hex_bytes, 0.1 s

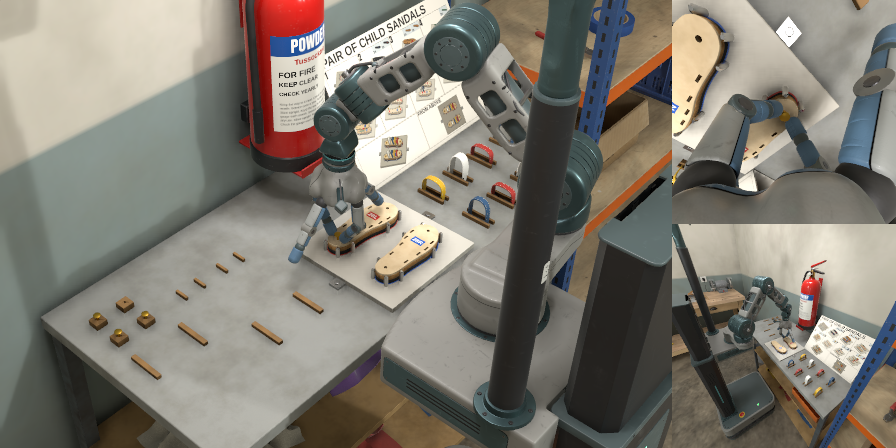R 7 1207 1451, 0 100 0, -74 0 68, 12, tips 0 -15 158, 119 0 143, 0 16 158, -116 0 145. Base. Camera 1263, 0 63 77, 100 0 0

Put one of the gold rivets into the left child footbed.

800800800800800800E67800800800800800800800800800800800800800800800
